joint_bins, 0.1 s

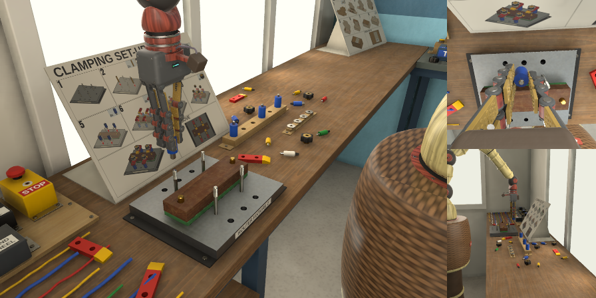R joints -25 11 32 96 -1 41 20, 514 223 133, 1 -1 -100, 11 -99 1, 20. Torso joints 263. Base. Camera 7 630 460, 59 -65 -49, -75 -67 -1

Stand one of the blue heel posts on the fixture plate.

126 131 130 127 128 124 130 20 128 128 128 128
